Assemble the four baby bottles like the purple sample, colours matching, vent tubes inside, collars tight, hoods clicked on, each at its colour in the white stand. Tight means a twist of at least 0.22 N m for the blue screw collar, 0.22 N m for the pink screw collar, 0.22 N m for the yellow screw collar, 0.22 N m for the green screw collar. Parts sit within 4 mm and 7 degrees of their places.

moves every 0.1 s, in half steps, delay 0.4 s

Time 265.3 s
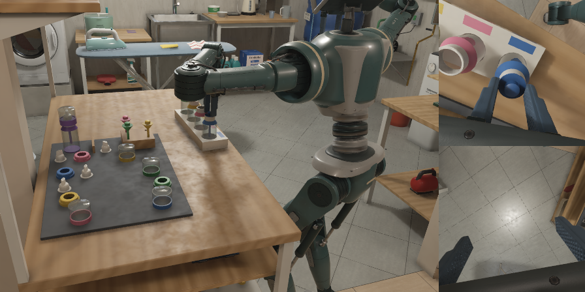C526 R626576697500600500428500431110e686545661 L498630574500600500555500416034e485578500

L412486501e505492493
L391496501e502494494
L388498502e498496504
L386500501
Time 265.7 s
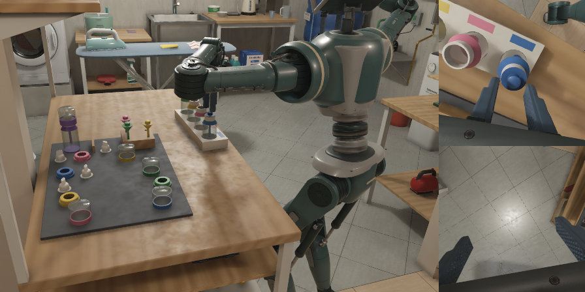C526 R626576697500600500428500431110e686545661 L496625574500600500554500416034e485577500

L386500501
L386500501
L386500501
L385500503
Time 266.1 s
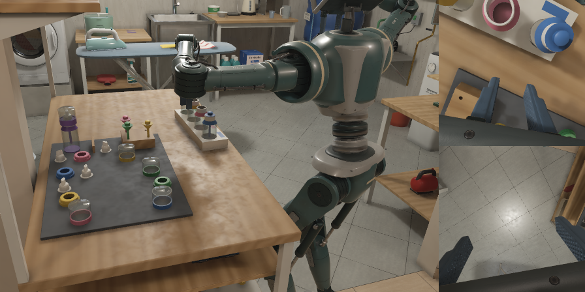C526 R626576697500600500428500431110e686545661 L470624574500600500555500416034e485576500

L387500503
L390500502
L397500501
L421500501
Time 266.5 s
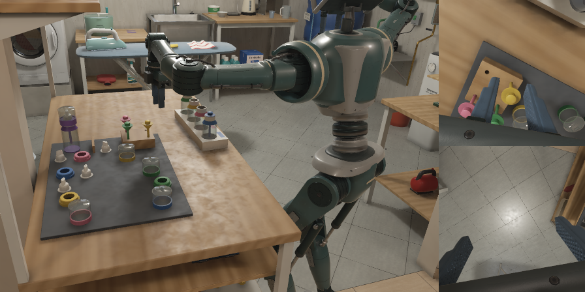C526 R626576697500600500428500431110e686545661 L449624574500600499555499416034e483576506

L449500502
L473500501
L488500502
hold
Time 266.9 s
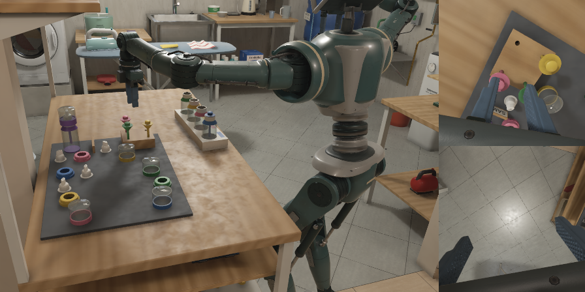C526 R626576697500600500428500431110e686545661 L427624574501600499555499416034e480576519

L499500502
hold
hold
L500516500
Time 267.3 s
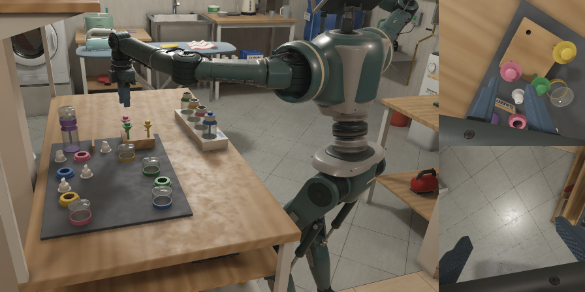C526 R626576697500600500428500431110e686545661 L422624574500600499555500416034e480575525

L499534502
L498548499501502498500
L499552502
L500544500
L500532500
L500516500
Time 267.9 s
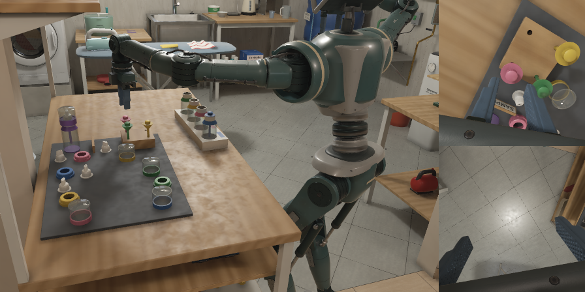C526 R626576697500600500428500431110e686545661 L422627574500600499555500416034e480576525

hold
hold
L500500500
L500500500500498500476
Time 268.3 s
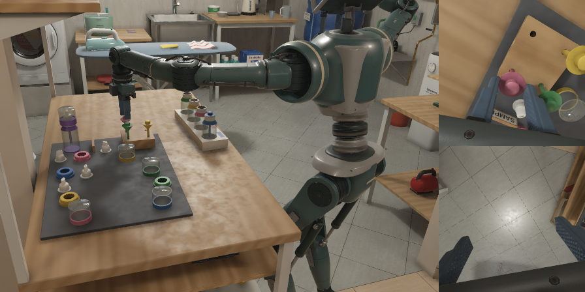C526 R626576697500600500428500431110e686545661 L422636574500600500554500416034e480580526

hold
hold
hold
hold
hold
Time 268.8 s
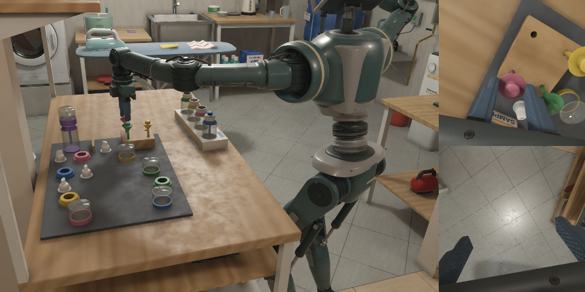C526 R626576697500600500428500431110e686545661 L422637574500600500554500416030e480580526

L500496500
L500480500
L500458500
L506440501
L518434503
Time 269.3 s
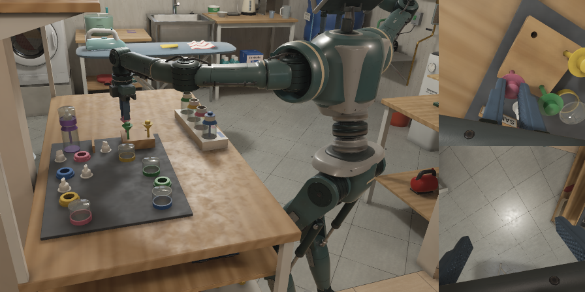C526 R626576697500600500428500431110e686545661 L422637574500600500555500416018e480580526

L547440512
L578452521e505480454
L598462525500502500500
L605466528
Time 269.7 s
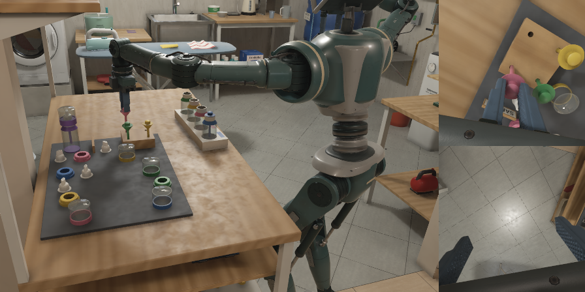C526 R626576697500600500428500431110e686545661 L423628574500600500555500416018e480577525

L605468528
L605468528
L605466528
L605466528
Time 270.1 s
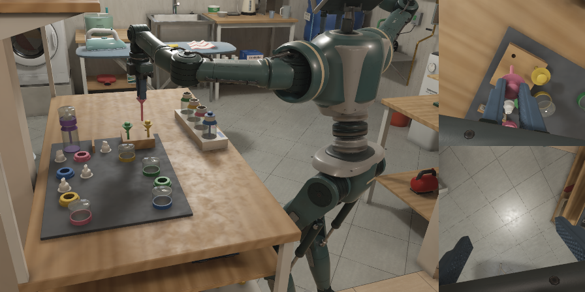C526 R626576697500600500428500431110e686545661 L439617579499600500554501416018e481573517

L607466529
L605468528
L603470529
L595476526e499480532
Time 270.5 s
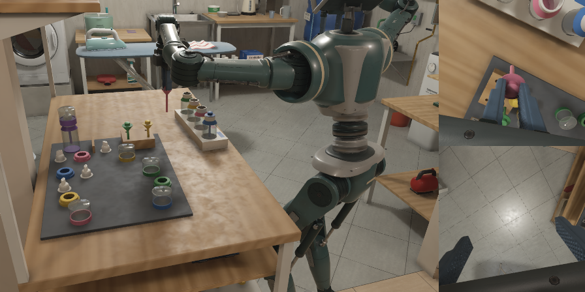C526 R626576697500600500428500431110e686545661 L461610585499600500554501416018e481572514

L565496517
L533514510
L513520506
hold
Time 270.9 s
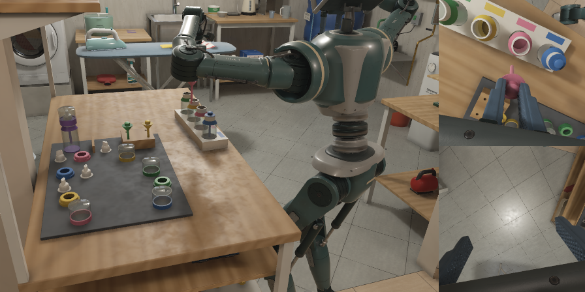C526 R626576697500600500428500431110e686545661 L485603592499600500554500416018e481568519

L502502501
hold
hold
hold
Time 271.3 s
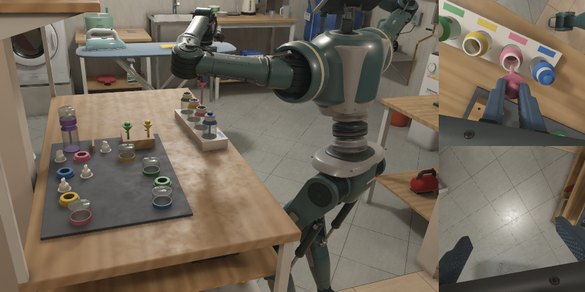C526 R626576697500600500428500431110e686545661 L490606593500600500554500416018e481569520

L499518502
L498538504
L498546504
L499546502
L502556501
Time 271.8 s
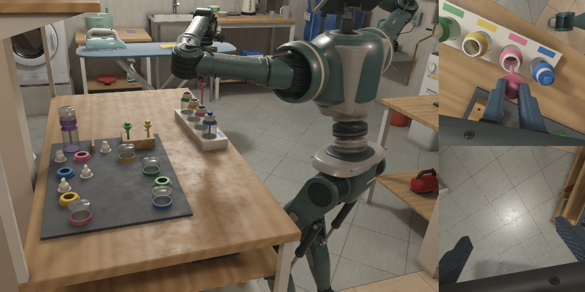C526 R626576697500600500428500431110e686545661 L490606593500600500554500416018e481569520

L500566500
L498562499
L500550500
L500536500
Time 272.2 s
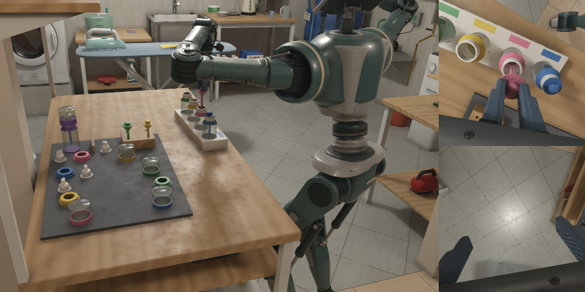C526 R626576697500600500428500431110e686545661 L490616594500600500554500416018e480572520

L500524500
L500514500
hold
hold
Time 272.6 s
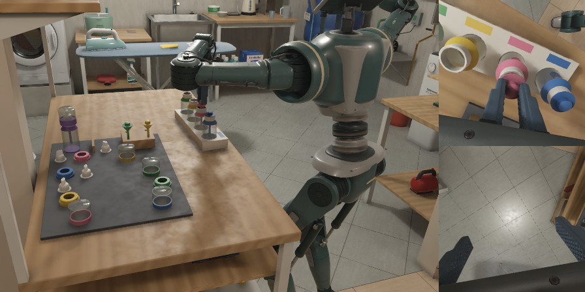C526 R626576697500600500428500431110e686545661 L490628594500600500554500416018e480577519

hold
L500500500500500500516
hold
hold
hold
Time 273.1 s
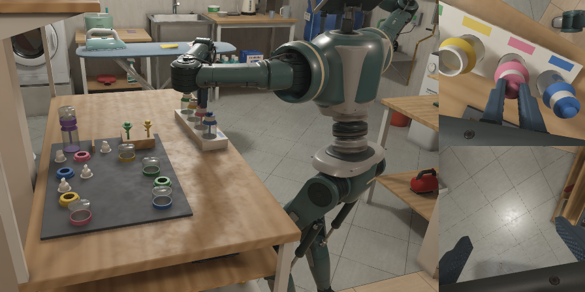C526 R626576697500600500428500431110e686545661 L490630594500600500554500416018e480578519

L500490500
L500472500
L482466490
L454476471
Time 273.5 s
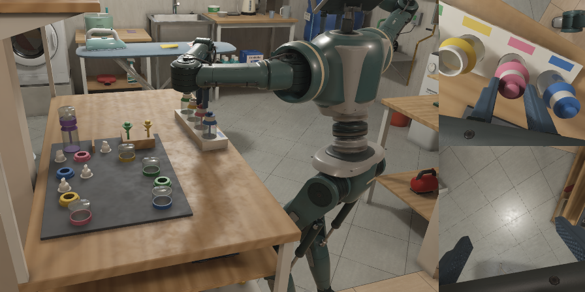C526 R626576697500600500428500431110e686545661 L490630594500600500554500416034e480578519

L428488456e508492451
L416496448e509492449
L414500447
L414502447
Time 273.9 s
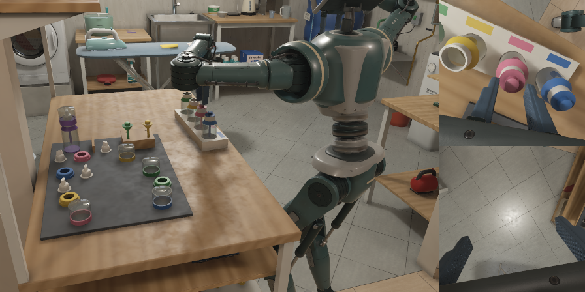C526 R626576698500600500428500431110e686545661 L488626593500600500554500416034e480577518

L414502447
L414500447
L417500449500498500500
L420500452
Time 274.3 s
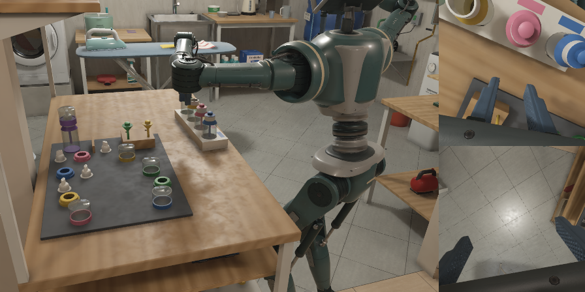C526 R626576697500600500428500431110e686545661 L472624583500600500554500416034e482576508

L434500461
L455500474
L476500485
L490500493
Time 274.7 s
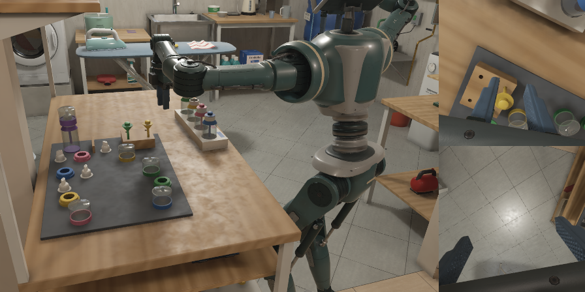C526 R626576697500600500428500431110e686545661 L454624572501600500554500416034e484576502

hold
L498500499
hold
hold
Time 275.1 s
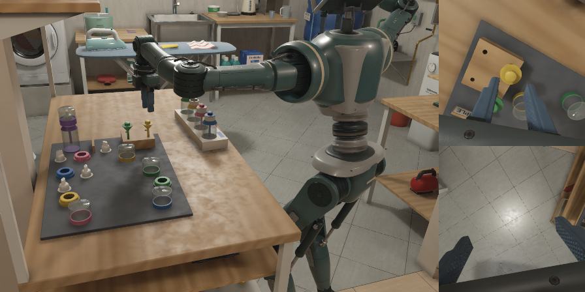C526 R626576697500600500428500431110e686545661 L444624565501600500554500416034e484576502

hold
L501516503
L501532503
L501544503
L499546502499500502500
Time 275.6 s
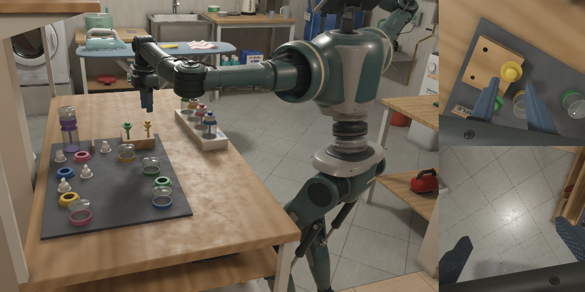C526 R626576697500600500428500431110e686545661 L443624565500600500555500416034e484576502

L500542500
L500530500
L500516500
hold
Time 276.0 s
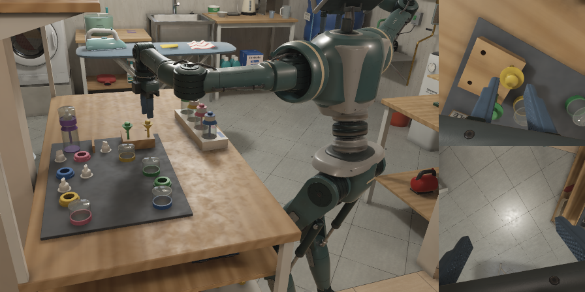C526 R626576697500600500428500431110e686545661 L443631565500600500555500416034e484578502

L500500500
hold
L500500500500500500476
hold
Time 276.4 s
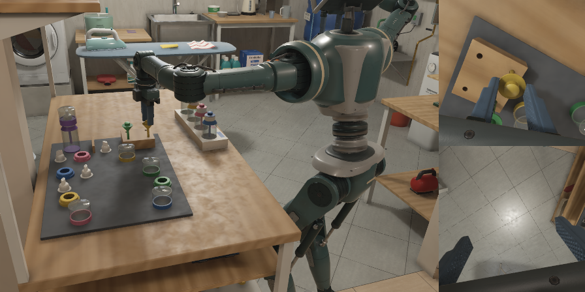C526 R626576697500600500428500431110e686545661 L444637565500600500554500416034e484580502

hold
hold
hold
hold
L500496500
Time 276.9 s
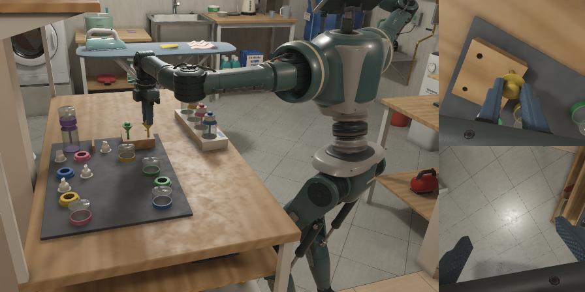C526 R626576697500600500428500431110e686545661 L444637565500600500554500416019e484580502

L500480500
L500462500
L502446501
Re501500498 L508440508e498478504
L525442528
L541448551
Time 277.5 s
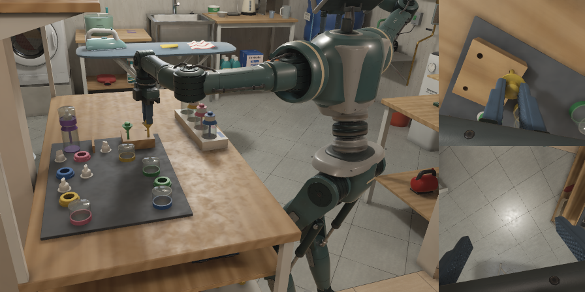C526 R626576697500600500428500431110e686545661 L444635565500600500554500416018e484579502

L556456568
L561464575
L561466575
L561466575
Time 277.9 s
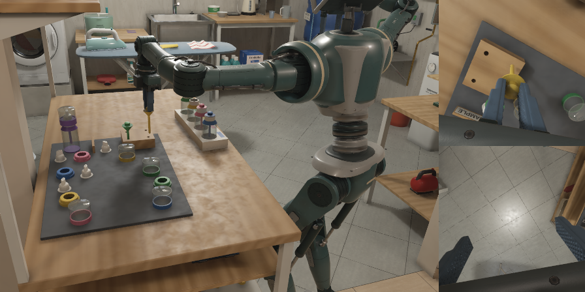C526 R626576697500600500428500431110e686545661 L446623568500600500555500416018e484576503

L563466575
L562466577
L562466577e500474565
L561466575e504472567
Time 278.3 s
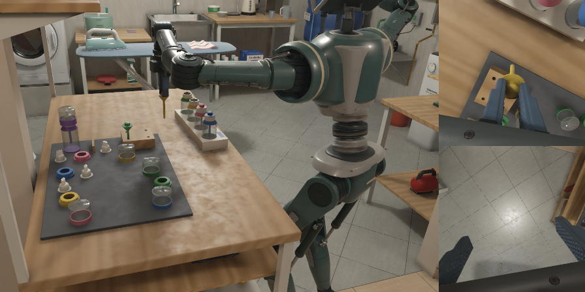C526 R626576697500600500428500431110e686545661 L457615583499600500555500416018e481573512

L560470572e507480570
L555478565
L536498544
L515514520
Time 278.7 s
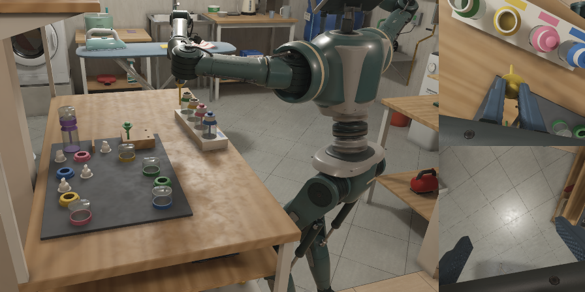C526 R626576697500600500428500431110e686545661 L470608599499600499555500416018e480569526

L504518506
L501510503
hold
hold
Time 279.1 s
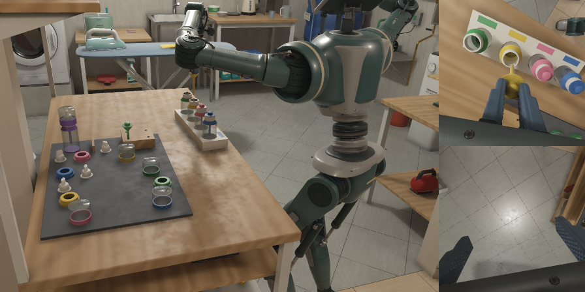C526 R626576698500600500428500431110e686545661 L481604612499600499555500416018e481566539

hold
L499516502
L499532502
L497542501
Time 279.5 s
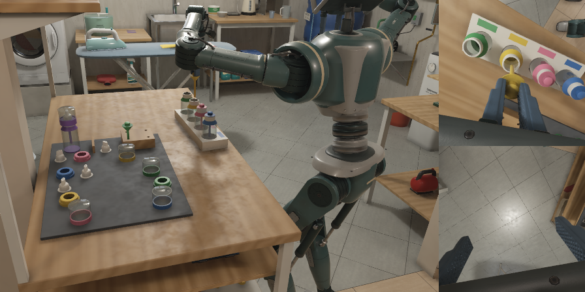C526 R626576697500600500428500431110e686545661 L482606613500600500555500416018e481567540

L497544501
L500556500
L500566500
L498562499
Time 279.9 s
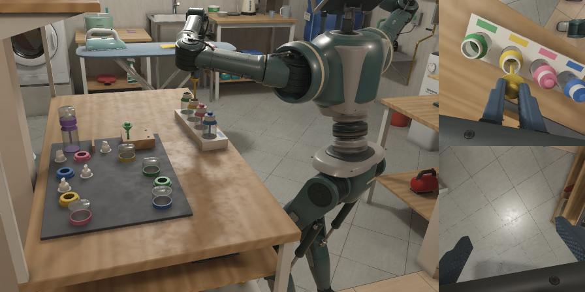C526 R626576697500600500428500431110e686545661 L482610614500600500554500416018e481570539

L498550499
L500536500
L502526501
L500512500
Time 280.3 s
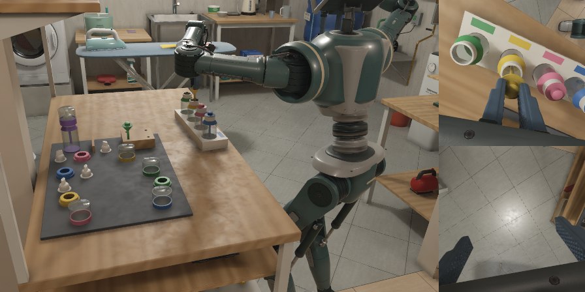C526 R626576697500600500428500431110e686545661 L482621614500600500554500416018e481574539

L500504500
hold
hold
L500500500501500498516
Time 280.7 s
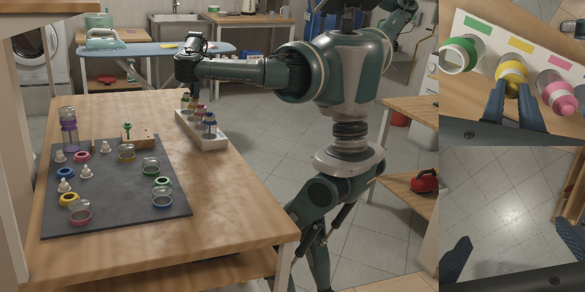C526 R626576697500600500428500431110e686545661 L481629614500600500555500416018e481578538

hold
L500500500500500500500
hold
hold
hold
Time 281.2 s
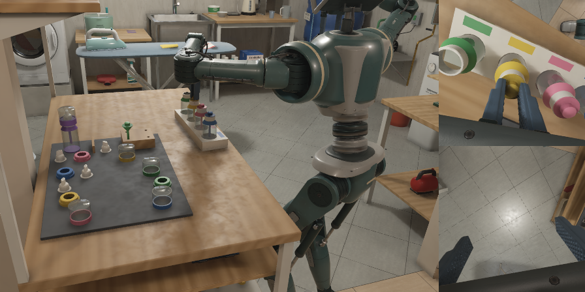C526 R626576697500600500428500431110e686545661 L481630614500600500554500416024e481578538

L498488499
L497468497
L478462480
L449476452
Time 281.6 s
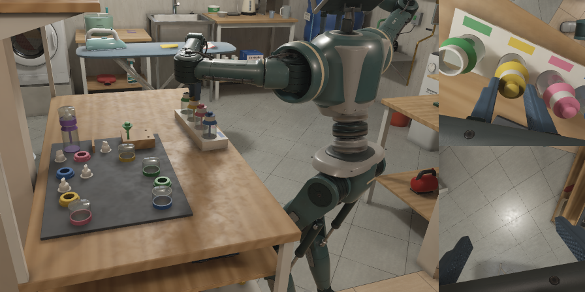C526 R626576697500600500428500431110e686545661 L481630614500600500554500416034e481578538

L424494428
L417500420
L419502421
L419502421e504494441
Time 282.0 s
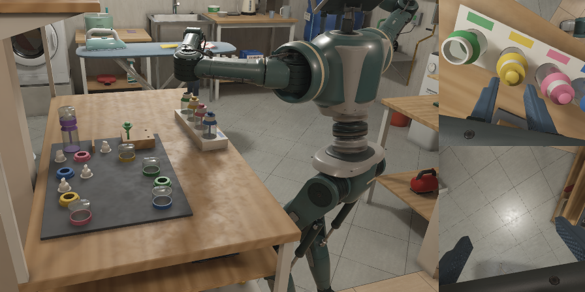C526 R626576698500600500428500431110e686545661 L478624611500600500554500416034e480576537

L417500420
L415500420
L417500420
L419502421
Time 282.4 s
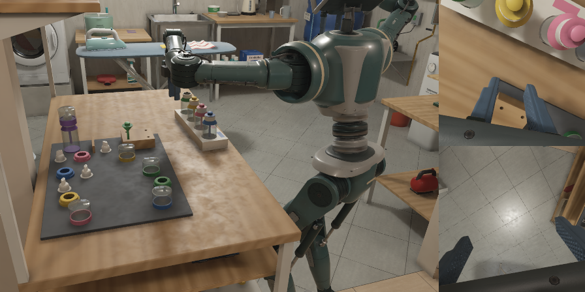C526 R626576697500600500428500431110e686545661 L462624594500600500554500416034e480576523

L420500424
L422500425
L434500436
L454502456
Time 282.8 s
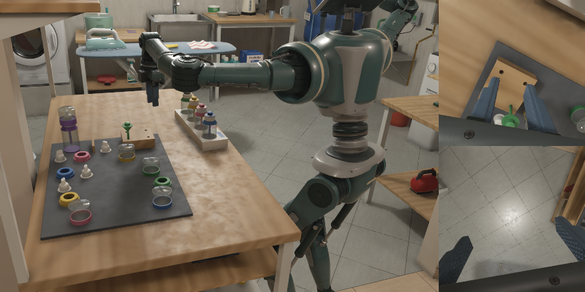C526 R626576697500600500428500431110e686545660 L444624577500600500554500416034e481576512

L473500477
L487500490
hold
L498500499
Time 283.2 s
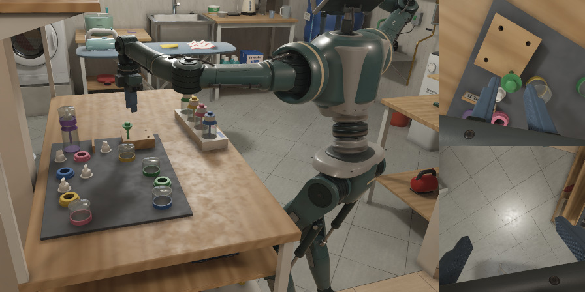C526 R626576697500600500428500431110e686545661 L429624562501600500554500416034e482576509

hold
hold
hold
L502516501
L502532501
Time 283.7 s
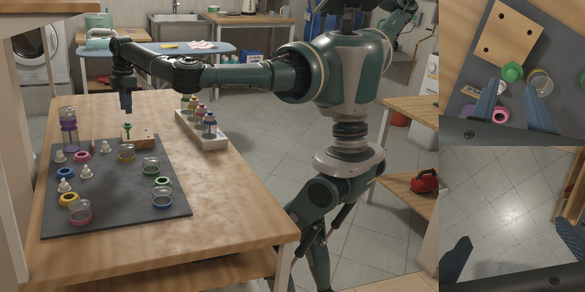C526 R626576697500600500428500431110e686545661 L427624560500600500554500416034e482576509

L501544498
L500548500
L500542500
L500530500
L500516500
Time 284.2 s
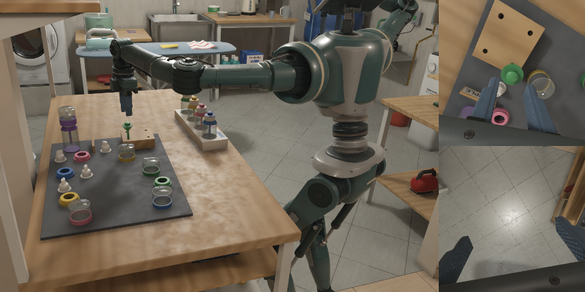C526 R626576697500600500428500431110e686545661 L427628560500600500554500416034e482577509

L500506500
hold
hold
L500500500502500501476
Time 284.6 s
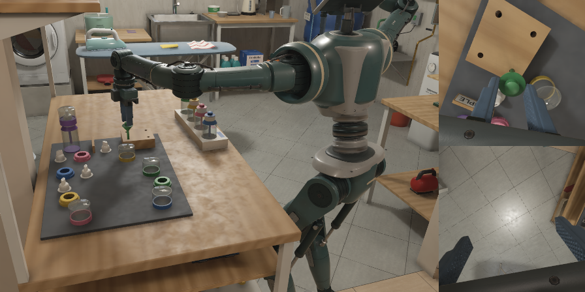C526 R626576697500600500428500431110e686545661 L427636560500600500554500416034e482580508

hold
hold
hold
hold
hold
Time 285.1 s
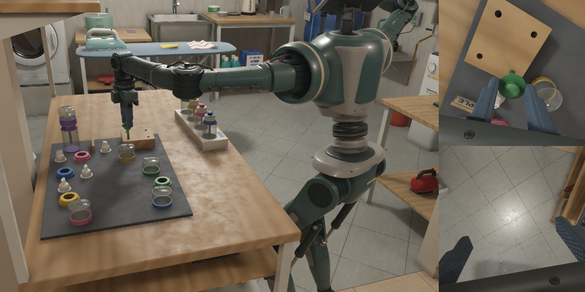C526 R626576697500600500428500431110e686545661 L427637560500600500554500416034e482580508

L500490500
L500472500
L502452501
L503440503e498476504
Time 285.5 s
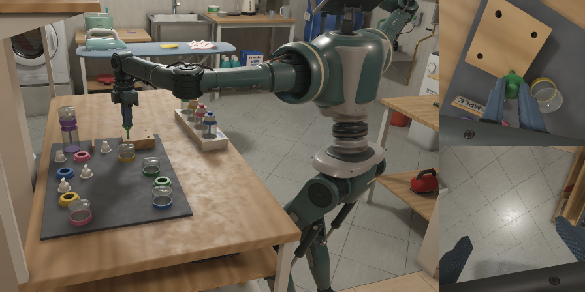C526 R626576697500600500428500431110e686545661 L427637560500600501554501416018e482580508

L515440520e498474510
L531448548
L548462571
L554468582
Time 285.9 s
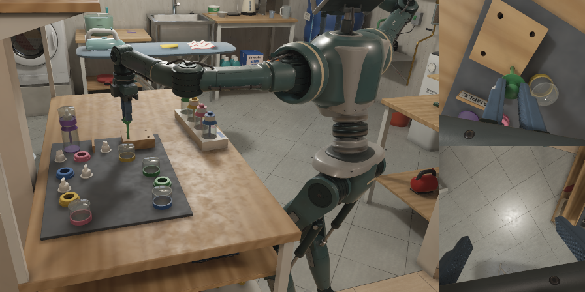C526 R626576697500600500428500431110e686545661 L427630560500600501554501416018e482579508

L557474584
L557472586
L557474586
L557474586
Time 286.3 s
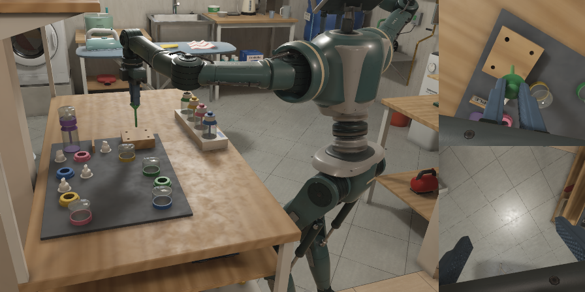C526 R626576697500600500428500431110e686545661 L434620571499600500554501416018e482574511

L557474586
L557474586
L557474586
L557474586
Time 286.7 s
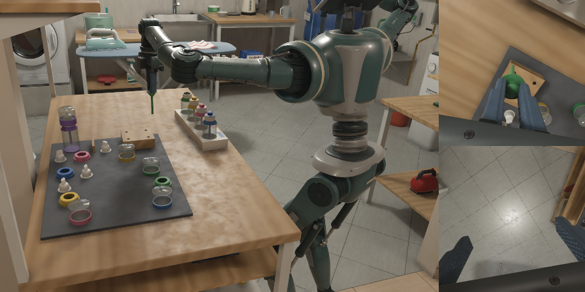C526 R626576697500600500428500431110e686545661 L446614589500600500554501416018e480572521

L557474586e516478574
L555474585e521474577
L556474583500502500500
L555480580
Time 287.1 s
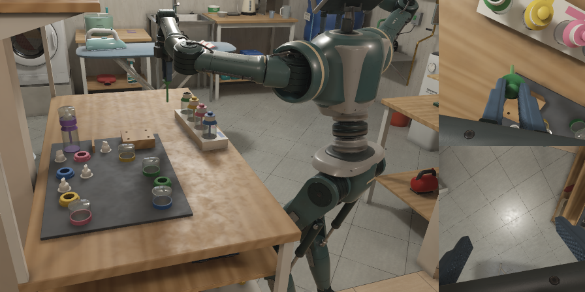C526 R626576697500600500428500431110e686545661 L458609608500600500555501416018e481570535

L542492564
L523512536
L507520514
L501514503
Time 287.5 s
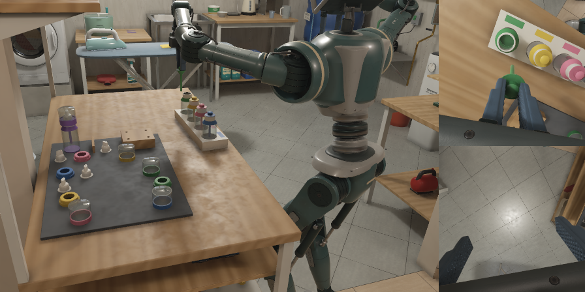C526 R626576697500600500428500431110e686545661 L469603626500600500554500416018e485565551

L502504501
hold
L500500500
hold
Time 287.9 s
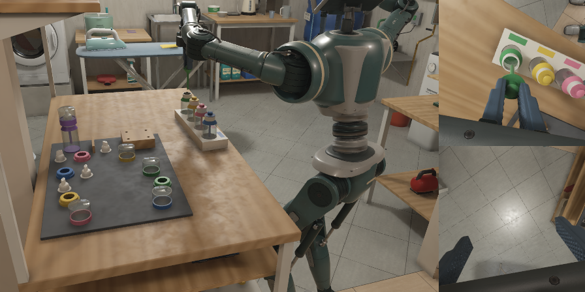C526 R626576697500600500428500431110e686545661 L473605633500600500554500416018e488565560

hold
L497518503
L494538504
L497546503
